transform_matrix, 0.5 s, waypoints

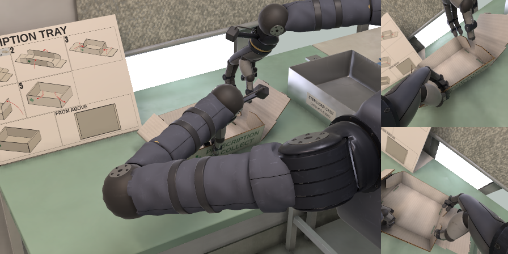R 607 -34 114, -20 15 -97, 98 -2 -21, 59, tips 15 10 125, 24 85 125, 6 82 125, -10 40 67, -22 39 60. L 531 96 42, 0 -11 -99, -100 5 0, 0, tips 15 -38 123, 24 -52 125, 7 -52 124, -10 -43 56, -22 -42 50. Base. Camera -473 782 882, 72 -44 -54, -53 -84 -1
right matrix: 0.053 0.978 -0.202 0.607 0.989 -0.023 0.148 -0.034 0.140 -0.207 -0.968 0.114; gripper: 0.059; thumb: 0.015 0.010 0.125; index: 0.024 0.085 0.125; middle: 0.006 0.082 0.125; ring: -0.010 0.040 0.067; little: -0.022 0.039 0.060
left matrix: -0.049 -0.999 -0.002 0.531 -0.993 0.049 -0.108 0.096 0.108 -0.004 -0.994 0.042; gripper: 0.000; thumb: 0.015 -0.038 0.123; index: 0.024 -0.052 0.125; middle: 0.007 -0.052 0.124; ring: -0.010 -0.043 0.056; little: -0.022 -0.042 0.050
base: 0.000 0.000 0.000

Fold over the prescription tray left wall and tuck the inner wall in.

right matrix: 0.053 0.978 -0.202 0.607 0.989 -0.023 0.149 -0.034 0.141 -0.208 -0.968 0.113; gripper: 0.096; thumb: 0.014 -0.036 0.107; index: 0.021 0.129 0.107; middle: 0.004 0.130 0.109; ring: -0.013 0.130 0.105; little: -0.032 0.122 0.087
left matrix: -0.049 -0.999 -0.007 0.531 -0.993 0.050 -0.105 0.096 0.105 0.002 -0.994 0.038; thumb: 0.016 -0.056 0.116; index: 0.021 -0.044 0.121; middle: 0.006 -0.047 0.122; ring: -0.010 -0.043 0.055
